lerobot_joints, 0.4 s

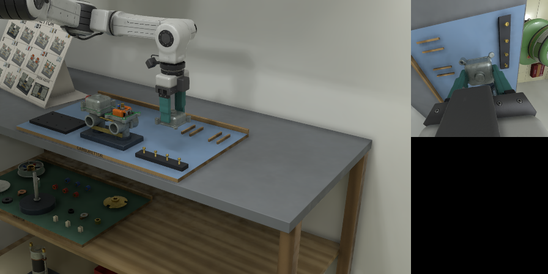R joints -27 71 96 110 -70 -91 7, 665 -208 121, 0 -1 -100, -100 1 0, 57. Torso joints 534. Base. Camera -581 -1080 705, 78 48 -39, 53 -85 2
{"j1.pos": -26.7, "j2.pos": 71.2, "j3.pos": 95.8, "j4.pos": 109.9, "j5.pos": -70.2, "j6.pos": -90.8, "j7.pos": 6.7, "grip.pos": 61, "t1.pos": 534.1, "forward.pos": 0.0, "left.pos": 0.0, "turn_left.pos": 0.0}

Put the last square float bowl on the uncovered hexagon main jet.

{"j1.pos": -41.5, "j2.pos": 75.1, "j3.pos": 95.4, "j4.pos": 123.3, "j5.pos": -74.7, "j6.pos": -93.6, "j7.pos": 8.8, "grip.pos": 52, "t1.pos": 533.1, "forward.pos": 0.0, "left.pos": -0.2, "turn_left.pos": 0.0}
